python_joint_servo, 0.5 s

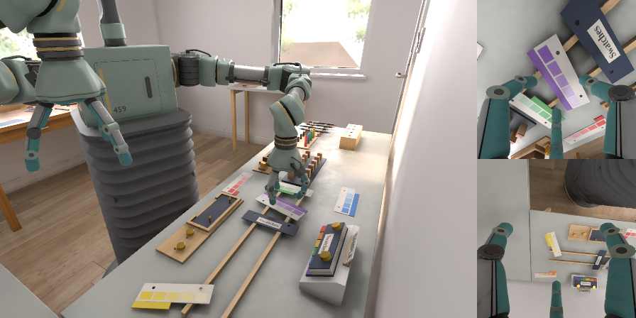R joints 103 38 -76 113 -121 134 119, 422 -163 289, 0 0 -100, 0 100 0, 142, tips 0 -82 147, 71 41 147, -71 41 147. L joints 82 52 -94 108 -129 99 -54, 466 278 48, 0 2 -100, 17 -99 -2, 74, tips 0 49 147, 37 -22 147, -37 -21 147. Torso joints 302. Base. Camera 910 -190 460, -74 52 -43, 59 81 -3
right.servo_j([1.803, 0.662, -1.334, 1.967, -2.109, 2.331, 2.081])
right.gripper.move(0.142)
right.move_thumb(0.000, -0.082, 0.147)
right.move_index(0.071, 0.041, 0.147)
right.move_middle(-0.071, 0.041, 0.147)
left.servo_j([1.429, 0.907, -1.637, 1.878, -2.250, 1.733, -0.947])
left.gripper.move(0.074)
left.move_thumb(0.000, 0.049, 0.147)
left.move_index(0.037, -0.022, 0.147)
left.move_middle(-0.037, -0.021, 0.147)
torso.move(0.302)
base.move(0.000, 0.000, 0.000)

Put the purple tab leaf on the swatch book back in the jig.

left.servo_j([1.380, 0.898, -1.643, 1.856, -2.271, 1.685, -0.930])
